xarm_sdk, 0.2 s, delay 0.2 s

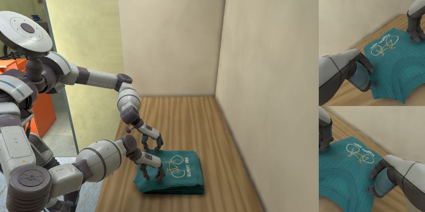R 677 -146 90, 1 0 -100, 99 12 1, 25, tips 22 35 153, 30 81 154, 6 82 154. L 644 74 88, 0 0 -100, -99 -10 0, 26, tips 22 -35 153, 30 -82 155, 6 -82 155. Base. Camera 825 -1038 994, -10 87 -48, 99 11 -1
right.set_servo_cartesian([676.7, -145.7, 89.7, 179.6, -0.2, 96.8])
right.set_gripper_position(182)
right.move_thumb(21.9, 35.5, 152.9)
right.move_index(29.8, 80.8, 154.4)
right.move_middle(5.8, 81.7, 154.5)
left.set_servo_cartesian([643.8, 73.9, 88.1, 179.9, 0.2, -84.0])
left.set_gripper_position(187)
left.move_thumb(21.8, -35.1, 153.1)
left.move_index(29.9, -81.5, 154.8)
left.move_middle(5.7, -81.8, 154.9)
base.move(0.0, 0.0, 0.0)

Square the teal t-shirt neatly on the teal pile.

right.set_servo_cartesian([675.9, -145.7, 69.7, 179.6, -0.2, 96.8])
right.set_gripper_position(178)
right.move_thumb(21.8, 35.1, 153.4)
right.move_index(29.8, 80.5, 154.2)
right.move_middle(5.8, 80.7, 154.5)
left.set_servo_cartesian([642.5, 73.8, 67.0, 179.9, 0.2, -84.0])
left.set_gripper_position(180)
left.move_thumb(21.8, -36.1, 153.2)
left.move_index(29.9, -81.0, 154.9)
left.move_middle(5.8, -80.9, 154.6)
